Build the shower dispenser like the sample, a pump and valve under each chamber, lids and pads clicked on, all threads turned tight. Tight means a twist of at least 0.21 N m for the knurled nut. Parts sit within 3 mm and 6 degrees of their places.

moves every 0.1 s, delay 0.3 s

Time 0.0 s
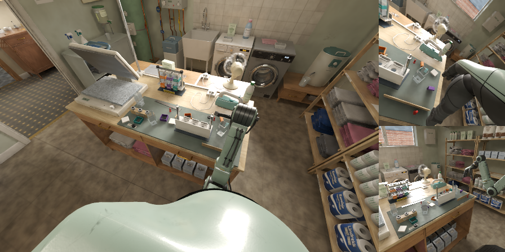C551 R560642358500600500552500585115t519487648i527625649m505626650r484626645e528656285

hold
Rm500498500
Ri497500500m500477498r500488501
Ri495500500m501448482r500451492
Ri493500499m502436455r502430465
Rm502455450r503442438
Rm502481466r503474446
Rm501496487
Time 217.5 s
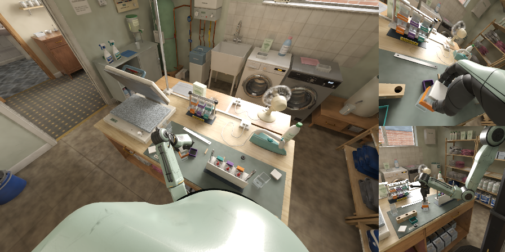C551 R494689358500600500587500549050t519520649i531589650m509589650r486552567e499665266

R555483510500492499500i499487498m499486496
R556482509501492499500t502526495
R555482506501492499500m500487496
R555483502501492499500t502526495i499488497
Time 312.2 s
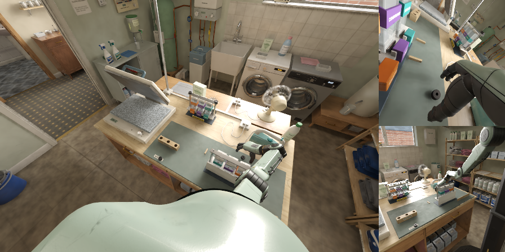C551 R601724361500600500442500581098t520499649i530614651m508617650r486549580e561640286

Rt500510500i500490500m500489500
Rt500509500i500490500m500489500
Rt500502500i500501500m500494500
Rt500507499i500496499m500496499r500500499
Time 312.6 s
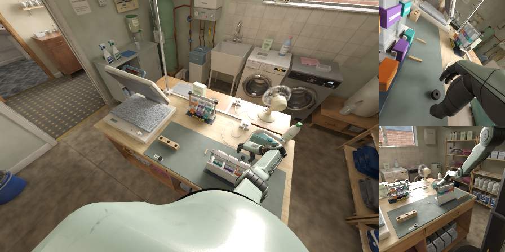C551 R601724361500600500442500581069t520512649i530600650m508602650r486549580e561640286

Rt500498500i500497500r500500501
Rt500501500i500495500m501497500
Rt500502500i500499500m500499500r500500501
Rt501518498i500493499m500493499r500500497
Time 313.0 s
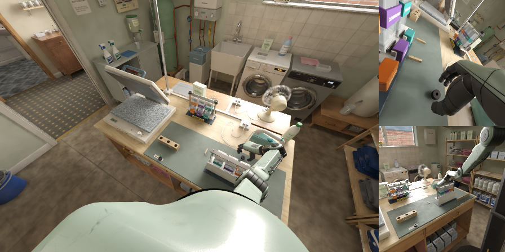C551 R601724361500600500442500581057t520519649i530594650m508594649r486549579e561640286

Rt500501500i500499500m500499500r500500499
Rt500502500i500499500m500498500
Rt499493500i500503500m500502500
Rm500501500r500500501
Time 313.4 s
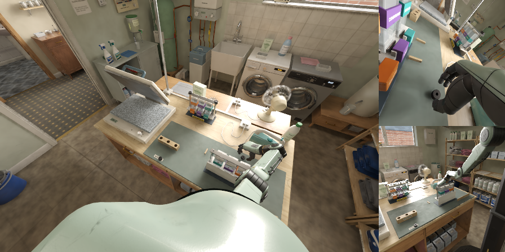C551 R601724361500600500442500581043t520527648i530589650m508590649r486549578e561640286

hold
Rt500499500
hold
hold
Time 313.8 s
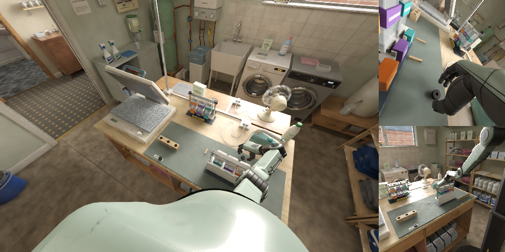C551 R601724361500600500442500581052t519520648i530592650m508591649r486548580e561640286

R500504500500501500500t500504500i500497500m500497500
R499509500t500505500i500495500m500496500
R500511501m500496500
R500510501t500504500i500496500m500496500
R500508500i500496500m500496500
R500506499t500503500i500496500m500496500
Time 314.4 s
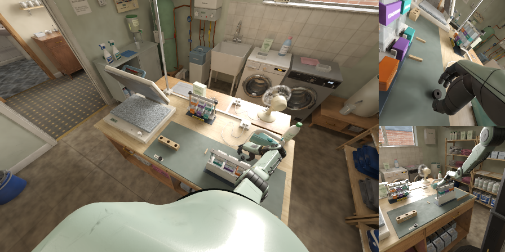C551 R601727361500600500442500582045t520524648i530588650m508588649r486548580e562639287

R500502500t500503500i500496500m500496500
Rt500503500i500496500m500496500
R500500500t500503500i500496500m500496500
Rt500504500i500496500m500496500
